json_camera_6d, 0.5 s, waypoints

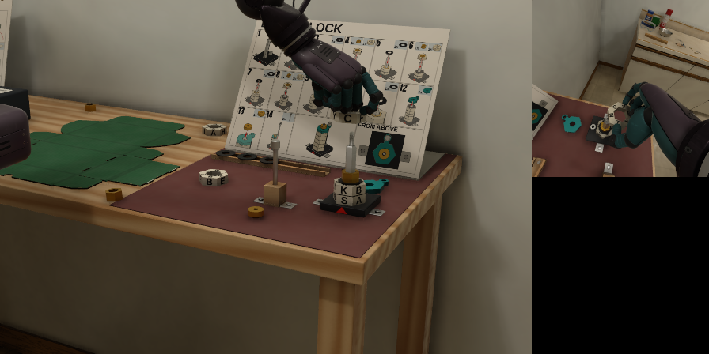R 133 -102 1224, 21 78 59, 81 21 -55, 28, tips 17 18 107, 16 76 108, 6 45 63, -10 43 57, -22 41 51. Base. Camera 465, 1 -95 -32
{"arm": {"position": [0.133, -0.102, 1.224], "rotation": [0.554, -0.589, 0.588, 0.806, 0.205, -0.555], "gripper": 0.028, "thumb": [0.017, 0.018, 0.107], "index": [0.016, 0.076, 0.108], "middle": [0.006, 0.045, 0.063], "ring": [-0.010, 0.043, 0.057], "little": [-0.022, 0.041, 0.051]}, "base": [0.000, 0.000, 0.000]}

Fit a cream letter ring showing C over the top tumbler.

{"arm": {"position": [0.142, -0.073, 1.253], "rotation": [0.778, -0.510, 0.367, 0.549, 0.268, -0.792], "gripper": 0.013, "thumb": [0.017, 0.027, 0.105], "index": [0.017, 0.066, 0.105], "middle": [0.006, 0.045, 0.064], "ring": [-0.010, 0.043, 0.056], "little": [-0.022, 0.041, 0.051]}, "base": [0.000, 0.000, 0.000]}
